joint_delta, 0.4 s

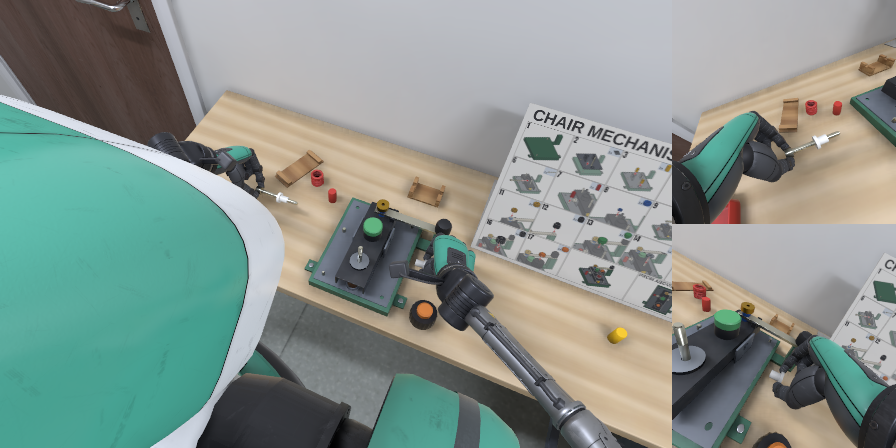R joints 29 53 -67 103 7 -34 77, 459 -142 865, 14 27 -95, 98 8 17, 7, tips 15 32 124, 15 63 125, 7 45 63, -10 43 56, -22 42 51. L joints 20 55 -46 95 47 -33 43, 481 235 873, 0 -36 -93, -100 -3 1, 3, tips 15 -35 124, 16 -59 126, 7 -45 63, -10 -43 56, -22 -42 51. Torso joints 398. Base. Camera 9 -166 1664, 49 23 -84, 41 -91 -1

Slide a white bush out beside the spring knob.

R582479432470638413383493t501509497i501491498m500500500r500500500l500500500 L518541470415691578333497t502483494i503519493m500500500r500500500l501501501 T498 B500500500
